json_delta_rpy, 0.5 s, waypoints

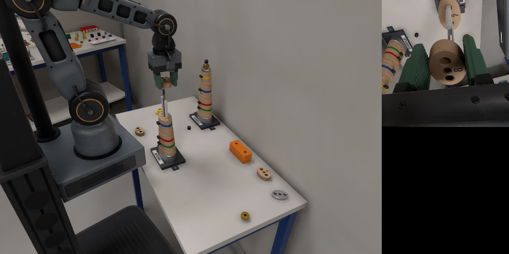R 303 -65 330, 1 0 -100, -98 21 -1, 43. Base. Camera -155 -781 723, 51 65 -56, 79 -62 0

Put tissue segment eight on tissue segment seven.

{"arm": {"position": {"x": -4.8, "y": 0.6, "z": -13.4}, "rotation": {"roll": 0.1, "pitch": 0.3, "yaw": -0.1}, "grip": 0.44}}
